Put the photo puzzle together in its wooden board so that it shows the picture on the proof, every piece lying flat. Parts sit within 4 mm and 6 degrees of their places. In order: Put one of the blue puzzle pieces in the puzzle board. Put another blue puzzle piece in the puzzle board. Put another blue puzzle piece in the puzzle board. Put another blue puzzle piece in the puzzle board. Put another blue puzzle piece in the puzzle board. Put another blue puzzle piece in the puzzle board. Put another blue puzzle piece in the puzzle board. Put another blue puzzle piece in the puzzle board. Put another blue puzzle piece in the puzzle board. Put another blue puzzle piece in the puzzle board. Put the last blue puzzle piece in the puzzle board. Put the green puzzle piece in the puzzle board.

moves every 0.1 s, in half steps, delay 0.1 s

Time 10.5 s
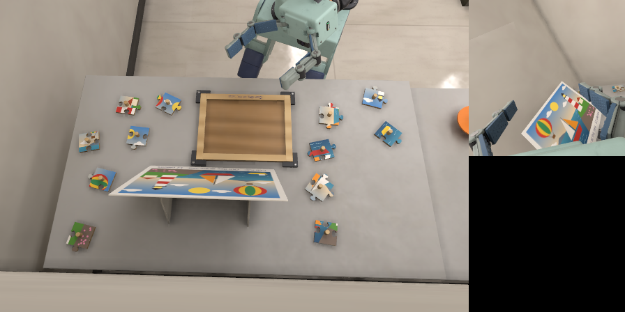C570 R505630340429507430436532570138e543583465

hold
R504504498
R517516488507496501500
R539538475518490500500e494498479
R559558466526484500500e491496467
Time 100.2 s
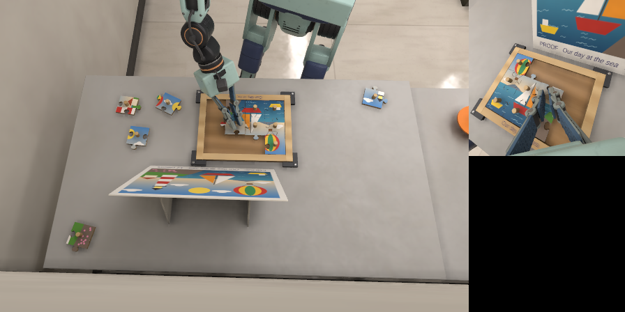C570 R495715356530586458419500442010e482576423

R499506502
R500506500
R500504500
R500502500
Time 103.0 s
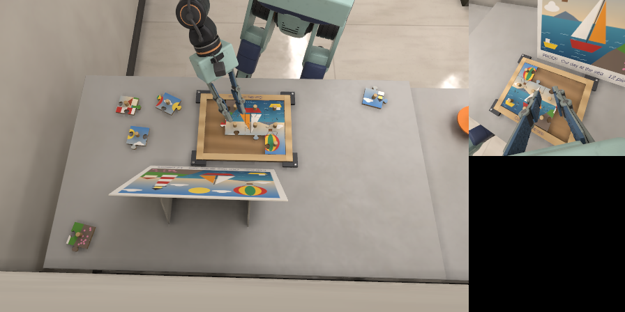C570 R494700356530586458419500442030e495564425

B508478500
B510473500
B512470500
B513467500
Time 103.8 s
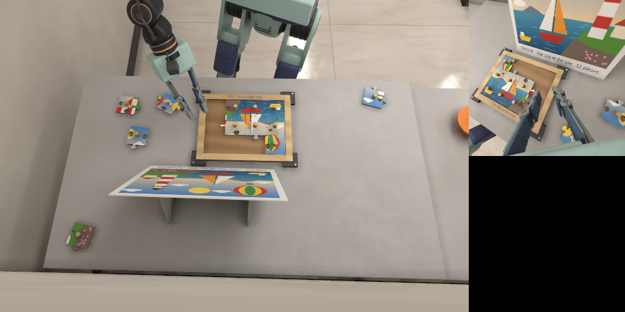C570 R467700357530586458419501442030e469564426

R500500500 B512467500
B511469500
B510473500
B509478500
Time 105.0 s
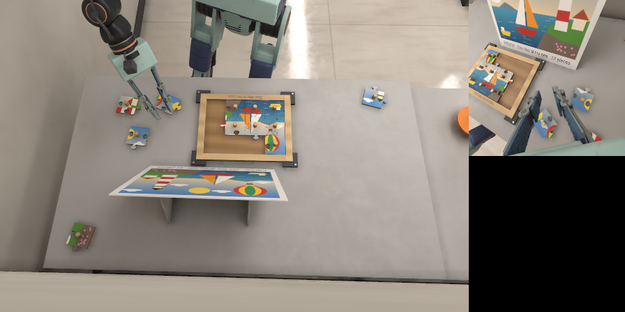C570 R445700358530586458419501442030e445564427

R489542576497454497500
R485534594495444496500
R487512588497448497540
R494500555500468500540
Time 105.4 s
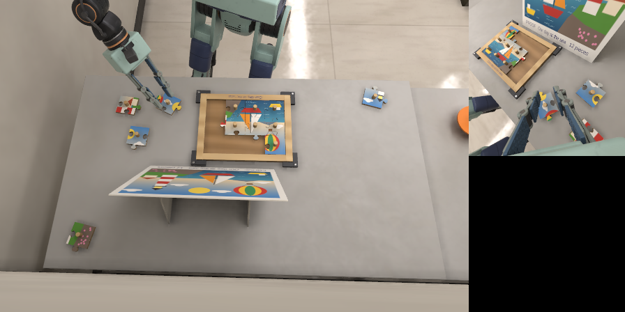C570 R443706374544584468441500419036e437569429

R496500520501488498540
R499500502501498498538
hold
R500500500502500501500
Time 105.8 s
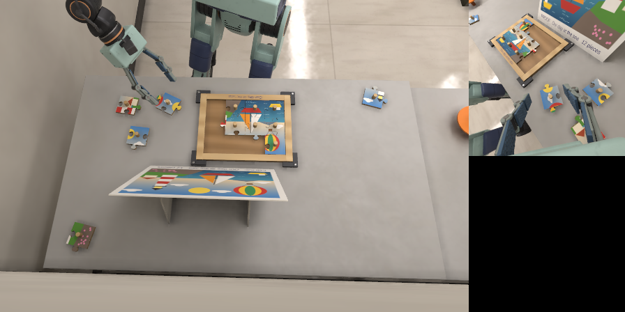C570 R442706378547583472449500414087e436570430

hold
hold
hold
hold
R501514493500500500465
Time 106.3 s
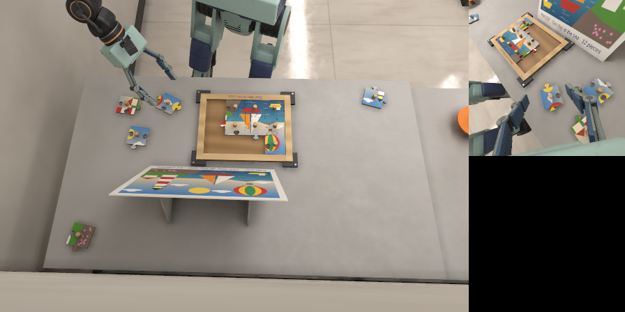C570 R442706378547584473449500414090e436569430

R503530487500500500460
R503542487500500500460
R501544493500500500460
R501538498500500500461
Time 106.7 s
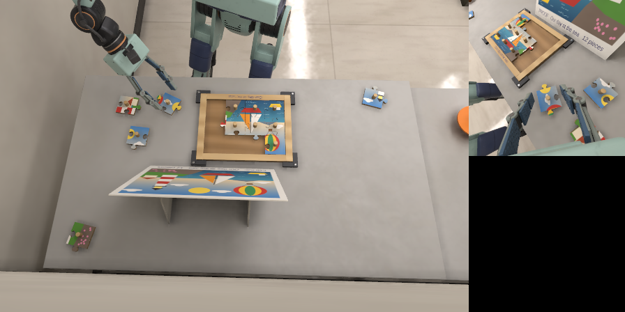C570 R443712376547584473449501414059e433573427

R500530500499500502472
R500518500
R499508502
R500502500
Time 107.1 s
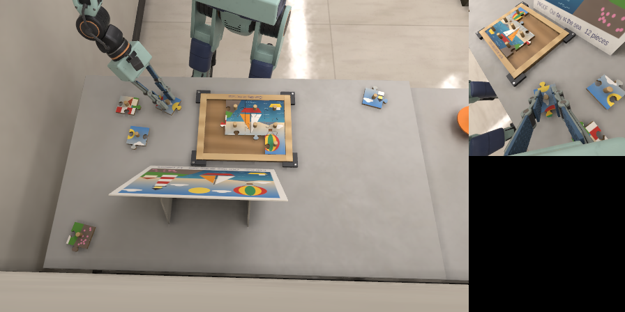C570 R443718376547584472450500414024e428578426

hold
R500500500500500500476
R500500500
hold
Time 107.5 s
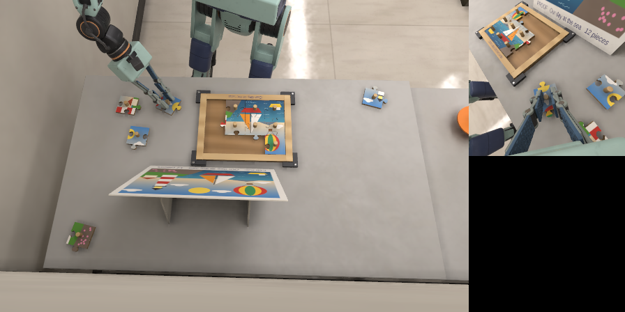C570 R443718376547584472450500414013e428579426

hold
hold
hold
hold
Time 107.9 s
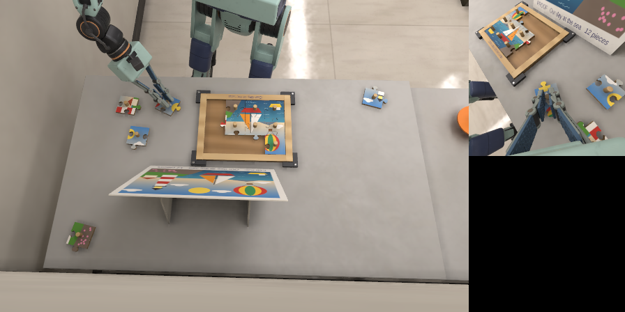C570 R443718376547584472450500414010e428579426

hold
R500488500
R501472498
R510452490
R522440477500504500500
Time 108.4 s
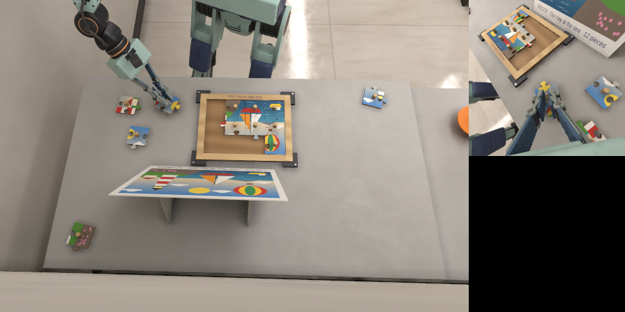C570 R443714376547584472449500414010e430576426

R543446457501510498500
R564464438501518498500
R582484425498534499500
R588494425497546500500e512490502
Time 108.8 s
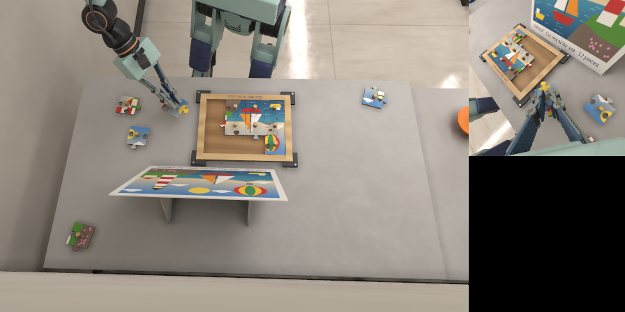C570 R453704365544584468440500420010e440568425

R569498448497542500500
R543500470498534499500
R528500479498528499500
R527504483500524500500
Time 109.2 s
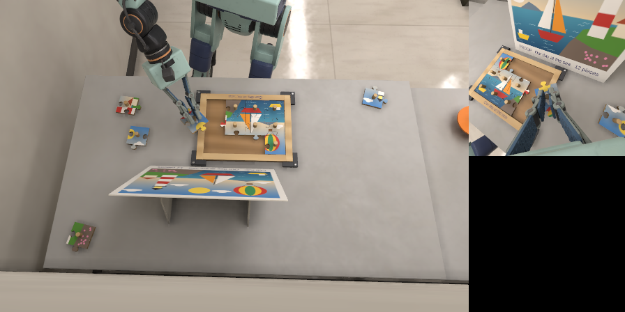C570 R467704355533584457420500440010e441567426

R531506487501526498500
R531500484500530500500e371626572
R529492477497536500500e401626538
R533494473497540500500e440604492
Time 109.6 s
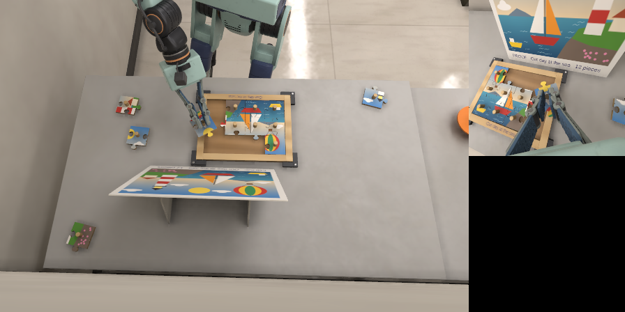C570 R474704351523585452409500458010e421583437

R539498472497550500500e465592448
R544498474497558500500e489584406
R549498478497564500500
R546500481499564502500
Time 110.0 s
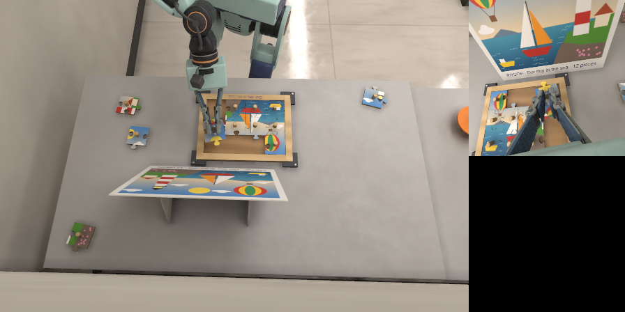C570 R482704346503584446400501496010e412604427

R544502484500564500500e567536359
R544500487500564500500e582534366
R540500489502564501500e593530377
R539500491502564501500e599528392
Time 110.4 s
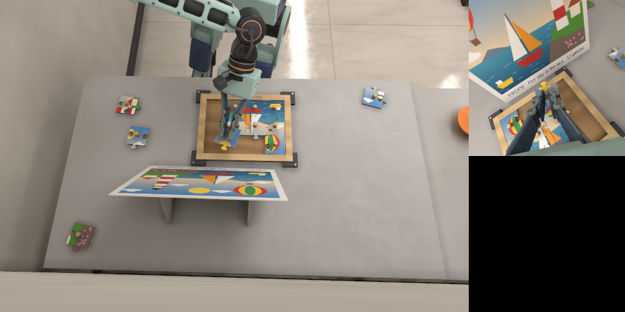C570 R492704343478584451409501542010e425613398

R539502493500564500500e594524411
R537502496499562502500e602500426
R535500498499562502500e607468443
R534498497500562500500e600462458
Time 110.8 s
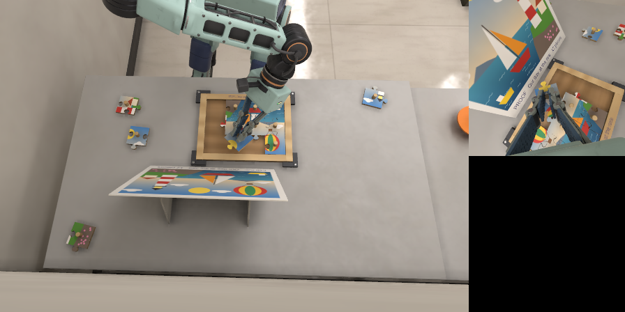C570 R500704341456584467439500579010e445617378

R534500497501564498500e588470469
R533500498500564497500e582474476
R531504500498556499500e565492481
R528508500498550499500
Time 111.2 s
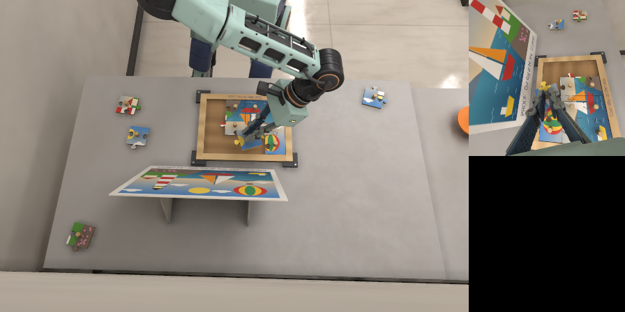C570 R507704341446584490482500598010e466610371

R520520501500538500500
R510530500500522500500
R504534501498510499500
R503530500
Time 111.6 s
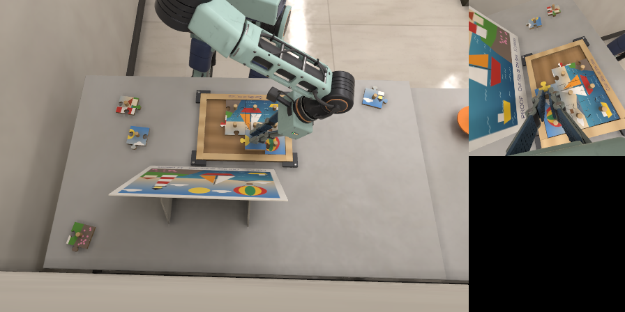C570 R511709341445584504507500600010e474614367

R500520500
R500510500
R500504500
hold
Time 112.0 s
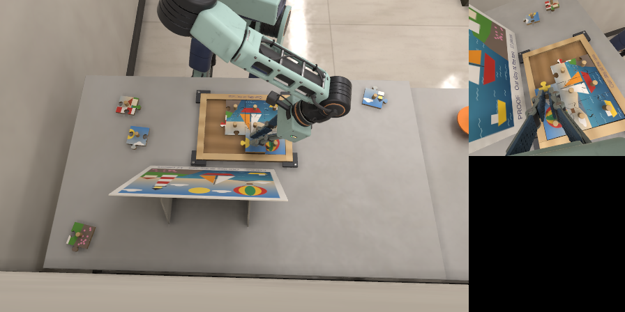C570 R511713341446584504507500600010e475616366

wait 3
R498502499
R498506499
R497508500
R498506499e496510499
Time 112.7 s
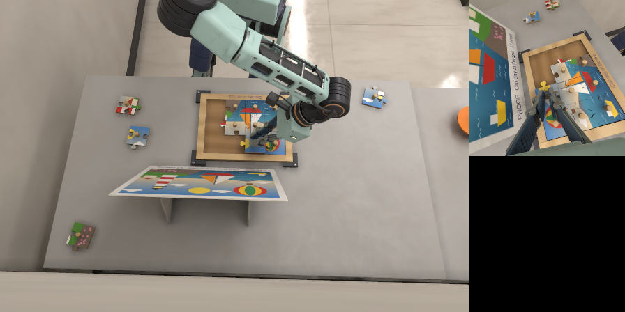C570 R511713341446584504507500600010e475617366

R500504500
R500504500
R500504500
R500506500
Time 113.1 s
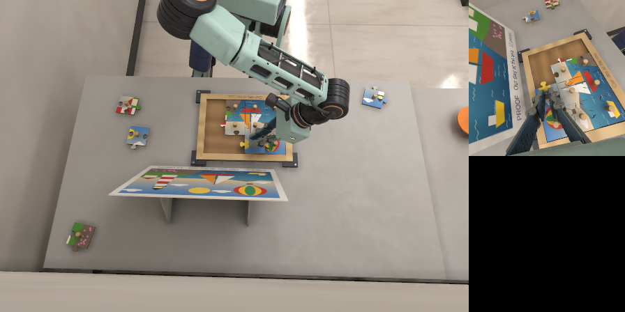C570 R511714341446584504507500600010e474618366

R500506500
hold
hold
R500500500
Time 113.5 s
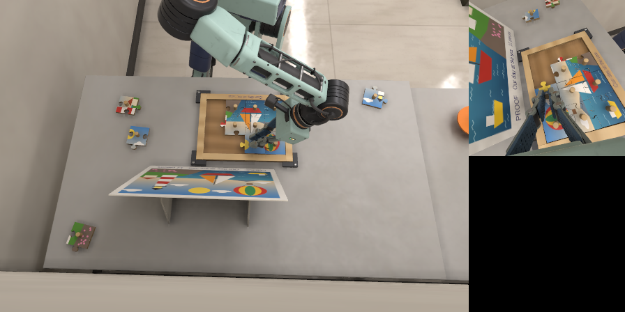C570 R511716341446584504507500600010e474619366

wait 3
R500504500
R500506500
R500506500
R500504500
hold
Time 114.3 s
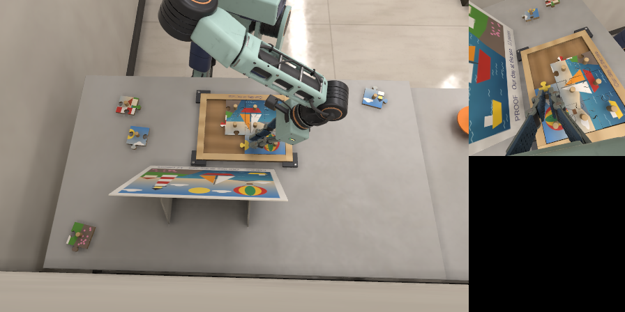C570 R511717341446584504507500600010e475619366

R500502500500500500520
hold
hold
hold
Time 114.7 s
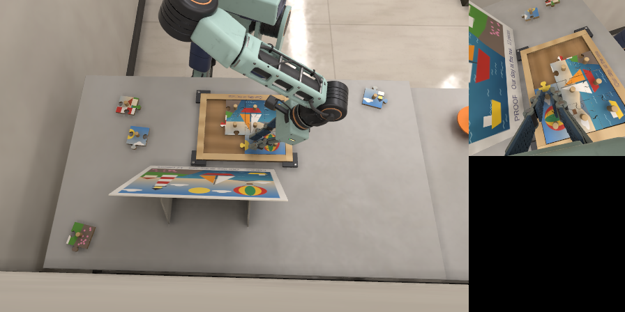C570 R511717341446584504507500600023e475619366

hold
hold
R500490500500500500504
R497476500
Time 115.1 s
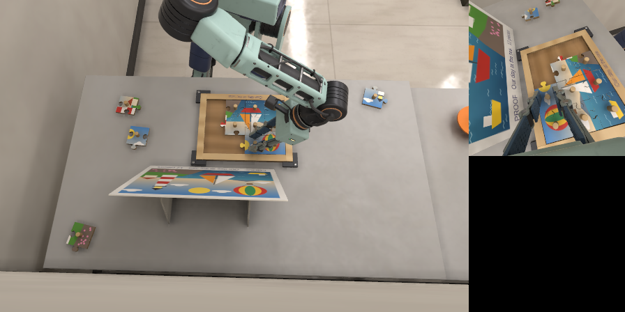C570 R511717341446584504507500600030e475619366

R486460501500502500500
R469452503500504500526e467470515
R439458504500506500500e445472522
R410472506502510501540e428472531
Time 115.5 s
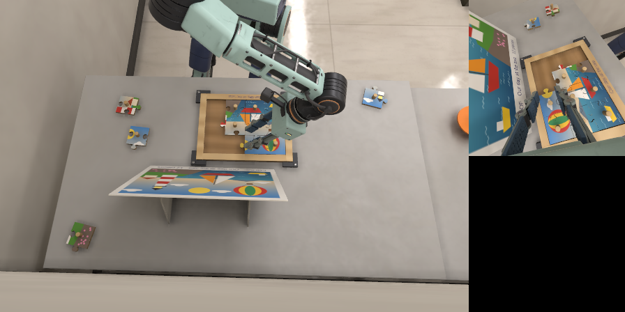C570 R506708341446584504509501600046e471614368

R386486510502512501538e416476539
R373496509502514501500e409478547
R367500510500516500500e413482552
R366500512500516500500e416484558
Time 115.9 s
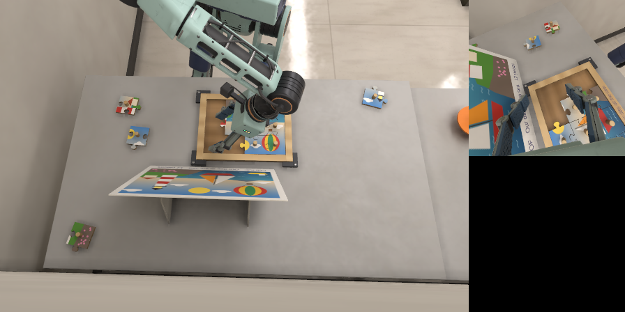C570 R481705343447584510518500598090e453609376

R366500512502514501500e426484558
R365500510502514501500e433488559
R369500508500514500500e439492558
R367498510499514502500e445494558
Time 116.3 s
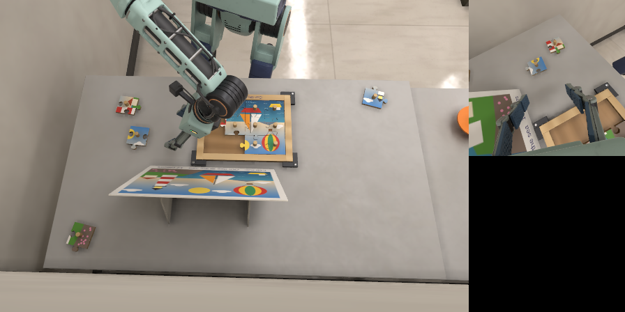C570 R452706346448584516529500596090e437605389

R381498509499512502500e458496548
R398500507502512501500e467498540
R428500506500508500500e480500525
R458500504499504502500e487500515
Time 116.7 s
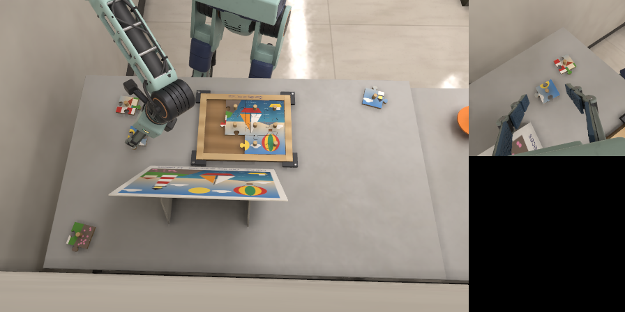C570 R428705347450584521538499592090e427605400

R483500502
R494500501
hold
hold
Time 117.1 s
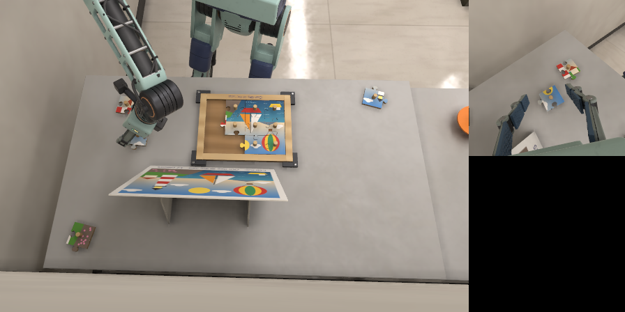C570 R424705348450584521539500592090e425605402

hold
hold
R502514501500500500465
R500530503500500500460
R499544504500500500460
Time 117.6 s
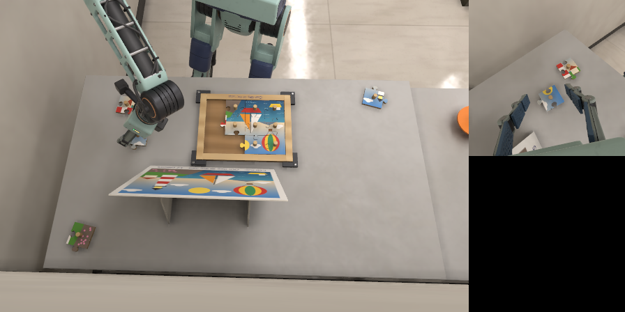C570 R424707348450584521539500592083e425605402

R499546504500500500460
R500540503500500500463e496528492
R502530501500500500474e495528493
R501518498e498514496
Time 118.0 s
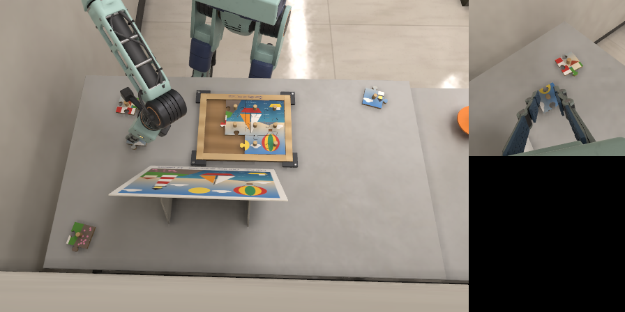C570 R424716349450584521539500592029e424610400

R501508498
hold
hold
R500500500500500500476
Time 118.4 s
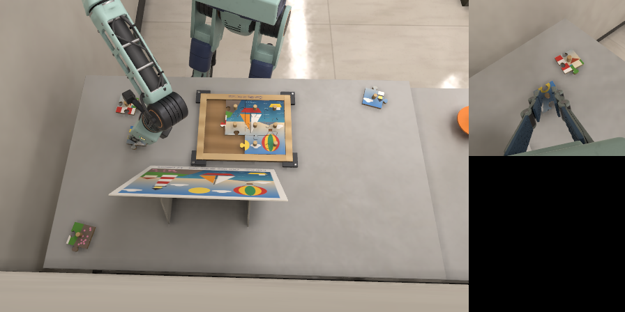C570 R424718349450584521539500592024e424612399

hold
hold
hold
hold
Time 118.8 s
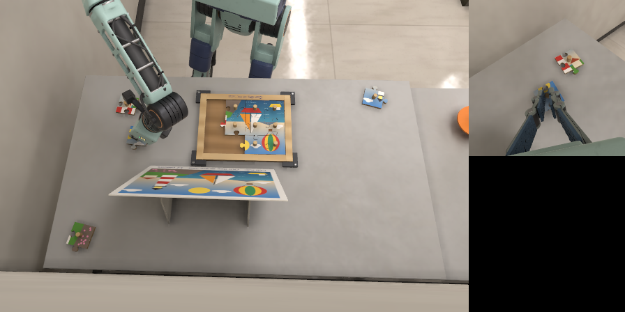C570 R424718349450584521539500592011e424612399

hold
hold
hold
R500488500
R500472500
